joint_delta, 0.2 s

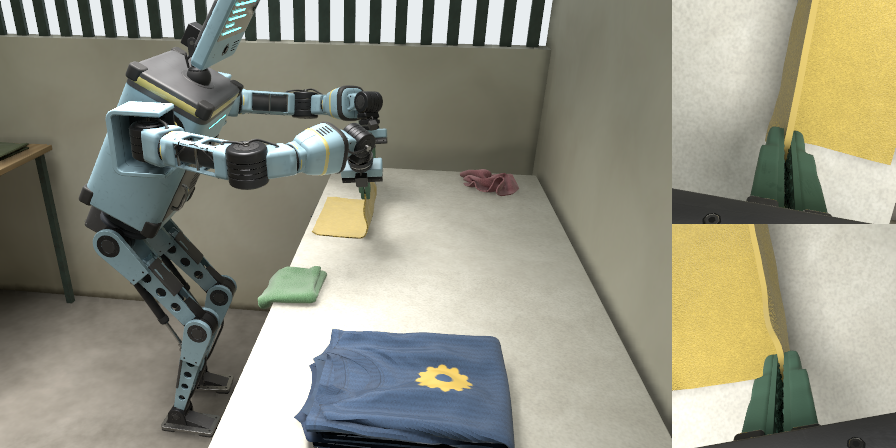R joints 118 32 -87 76 104 -70 -49, 625 -113 938, 9 45 -89, 100 -1 9, 3. L joints 109 30 -70 77 86 -88 -47, 624 155 931, 8 -27 -96, -100 1 -9, 3. Torso joints 383. Base. Camera 722 -1649 1540, -11 90 -41, 99 12 0

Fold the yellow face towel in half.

R486546486606416585545497 L468548496610434569541497
